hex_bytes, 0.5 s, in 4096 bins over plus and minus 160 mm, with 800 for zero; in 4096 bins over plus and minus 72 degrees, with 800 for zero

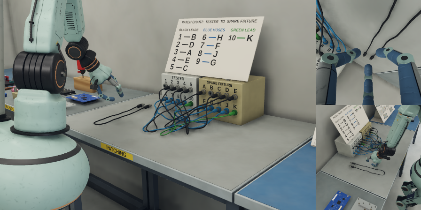R -183 313 1363, 50 81 30, -67 15 73, 35, tips 0 -26 147, 22 13 147, -22 13 147. Base. Camera 415, -1 26 97, 100 4 0

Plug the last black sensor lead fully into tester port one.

6D18018BE80A7314BFBFB800800800800800800800800800800800800
